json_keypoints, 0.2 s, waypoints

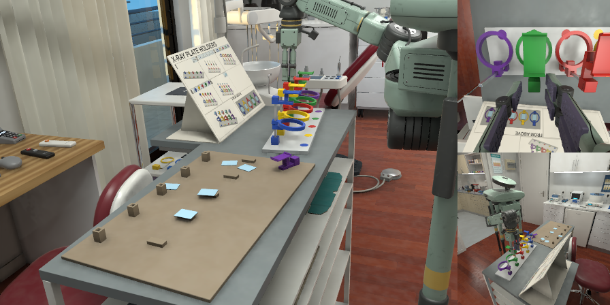R 751 -257 162, 4 1 -100, -45 89 0, 36. Base. Camera -137 894 468, 67 -64 -37, -71 -70 -7
{"arm": {"points": [746.6, -259.0, 281.9, 763.8, -282.5, 162.1, 738.3, -232.2, 161.9]}, "base": [0.0, 0.0, 0.000]}

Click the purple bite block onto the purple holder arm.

{"arm": {"points": [743.0, -252.2, 322.9, 760.4, -275.5, 203.1, 734.5, -225.4, 202.9]}, "base": [-0.1, -0.2, 0.000]}
